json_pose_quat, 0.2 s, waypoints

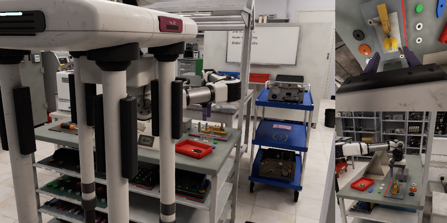R 808 -85 105, 0 -1 -100, -100 2 0, 65. Base. Camera -632 -476 514, 89 38 -25, 40 -92 1
{"arm": {"position": [0.808, -0.085, 0.105], "rotation": [0.002, 0.699, -0.715, 0.002], "gripper": 0.065}, "base": [0.000, 0.000, 0.000]}

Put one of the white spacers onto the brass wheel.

{"arm": {"position": [0.785, -0.081, 0.114], "rotation": [0.004, 0.699, -0.715, 0.001], "gripper": 0.033}}
